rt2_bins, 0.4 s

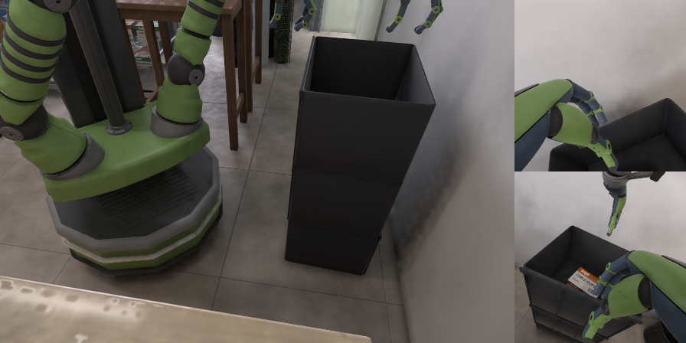R 344 398 836, -11 14 -98, 74 67 1, 50, tips 15 8 146, 23 73 144, 6 73 144. L 538 617 838, 12 -13 -98, -74 -67 0, 50, tips 15 -8 146, 23 -73 144, 6 -73 143. Camera 996 -158 1116, -59 43 -68, 58 81 0

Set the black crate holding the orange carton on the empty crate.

1 128 128 128 128 128 128 147 128 128 128 128 128 128 128 128 128 128 128 128 128 128 128 146 128 128 128 128 128 128 128 128 128
